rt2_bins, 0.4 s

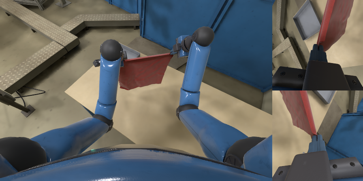R 630 -208 1188, 53 21 -82, 82 14 56, 2. L 567 89 1188, 57 1 -82, -81 -20 -56, 3. Base. Head 0 60. Camera 98 0 1685, 50 0 -87, 0 -100 0

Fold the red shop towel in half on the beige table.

0 107 123 98 126 135 128 245 107 123 98 129 135 129 244 128 128 128 128 128
